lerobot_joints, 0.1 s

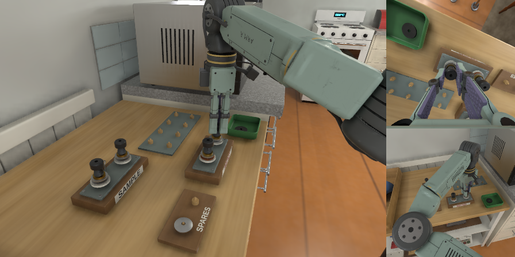R joints -53 105 75 103 72 101 110, 699 -1 87, 0 0 -100, -30 95 0, 23. Torso joints 598. Camera 620 544 369, 22 -85 -48, -97 -26 1
{"j1.pos": -53.5, "j2.pos": 104.6, "j3.pos": 75.3, "j4.pos": 102.6, "j5.pos": 72.3, "j6.pos": 100.8, "j7.pos": 109.8, "grip.pos": 19, "t1.pos": 598.1}

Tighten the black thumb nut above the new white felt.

{"j1.pos": -53.6, "j2.pos": 105.0, "j3.pos": 75.7, "j4.pos": 102.4, "j5.pos": 72.0, "j6.pos": 100.3, "j7.pos": 121.2, "grip.pos": 11, "t1.pos": 599.3}
